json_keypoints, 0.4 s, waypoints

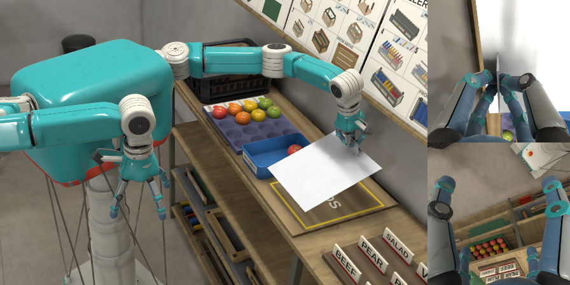R 450 -178 284, 0 0 -100, 0 100 0, 126, tips 0 -73 123, 72 0 123, 0 72 123, -72 0 123. L 589 485 203, 11 30 -95, 41 -88 -23, 0, tips 0 6 122, 8 0 122, 0 -7 122, -7 0 122. Base. Camera 1128 -661 1011, -57 59 -57, 70 71 4
{"right": {"points": [450.5, -178.3, 403.7, 450.1, -251.2, 283.6, 450.2, -105.1, 283.8], "thumb": [0.0, -72.6, 123.2], "index": [72.4, 0.0, 123.3], "middle": [0.0, 72.4, 123.3], "ring": [-72.4, 0.0, 123.3]}, "left": {"points": [575.3, 449.8, 316.8, 592.8, 476.3, 200.6, 584.6, 494.0, 205.2], "thumb": [0.0, 6.1, 121.7], "index": [7.8, 0.0, 122.2], "middle": [0.0, -7.2, 122.0], "ring": [-6.8, 0.0, 122.1]}, "base": [0.0, 0.0, 0.000]}

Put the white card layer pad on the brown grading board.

{"right": {"points": [449.7, -177.6, 404.2, 449.6, -250.6, 284.2, 449.6, -104.5, 284.2], "middle": [0.0, 72.3, 123.3]}, "left": {"points": [593.0, 480.9, 224.4, 613.7, 512.3, 110.0, 605.5, 529.7, 115.1], "thumb": [-1.0, -9.8, 110.0], "index": [-10.2, 3.0, 111.2], "middle": [-3.0, 13.8, 107.0], "ring": [14.2, 3.0, 107.1]}, "base": [-0.1, 0.0, 0.001]}
